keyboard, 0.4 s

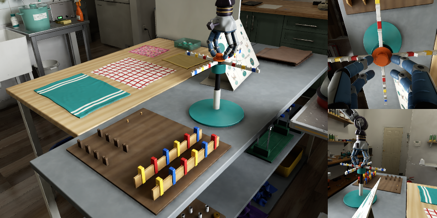R 218 371 1095, 1 100 0, -69 1 73, 36, tips 19 -26 146, 18 26 146, -18 26 147, -18 -26 146. Base. Camera 1499, -2 49 87, 100 4 0

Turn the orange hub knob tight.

> d3 s4 e15 x25 thumb 0 14 0 index 0 -13 -1 middle 0 -9 0 ring 0 12 0
